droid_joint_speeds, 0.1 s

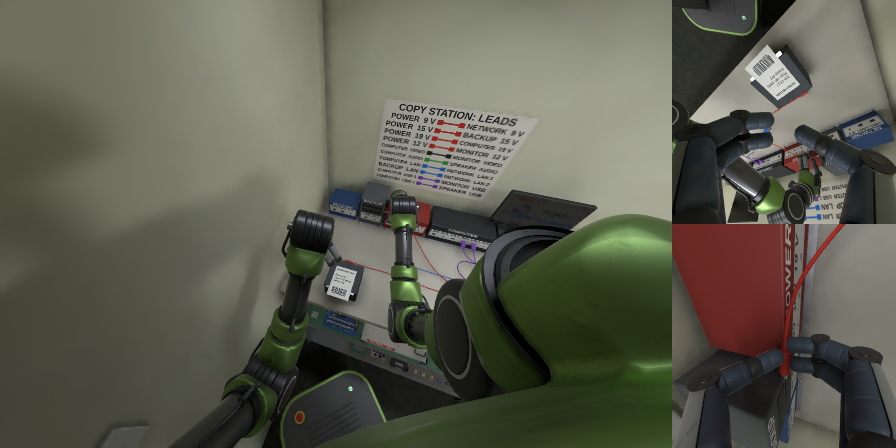R joints 29 13 99 -7 -52 -169, 599 -517 949, 30 -16 -94, -74 58 -33, 3, tips 0 -9 129, 12 11 130, -12 12 131. L joints -48 24 118 -21 -102 -135, 439 -164 1105, 1 -30 -96, 100 4 0, 20, tips 0 19 129, 12 -18 130, -12 -18 130. Torso joints 660. Base. Head -24 50. Camera 104 -34 1661, 58 -26 -77, -41 -91 0

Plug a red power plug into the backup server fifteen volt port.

[0.01, 0.02, -0.13, 0.00, 0.10, 0.01, 1.00, 0.000, 0.000, 0.000, 0.000, 0.000, 0.000, 0.000, 0.000, 0.000, 0.00, 0.01, -0.03, 0.00, 0.01, 0.00, 0.84, 0.000, 0.000, 0.000, 0.000, 0.000, 0.000, 0.000, 0.000, 0.000, -0.001, 0.000, 0.000, 0.00, 0.00, 0.00]
